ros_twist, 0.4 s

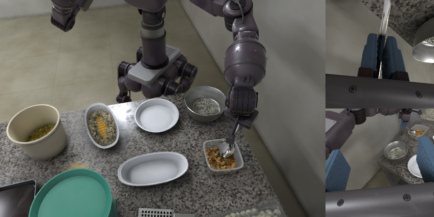R 456 98 1289, -1 100 -7, 99 0 -15, 94. L 532 729 929, -34 4 -94, -11 -99 0, 11. Camera 1116 799 1594, -55 -38 -74, -55 84 -2

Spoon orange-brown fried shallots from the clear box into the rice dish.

right_twist: {linear: {x: 0.000, y: 0.000, z: 0.000}, angular: {x: 0.00, y: 0.00, z: 0.00}}
right_gripper: {position: 0.094}
left_twist: {linear: {x: 0.030, y: -0.002, z: -0.033}, angular: {x: 0.00, y: -0.09, z: 0.00}}
left_gripper: {position: 0.000}
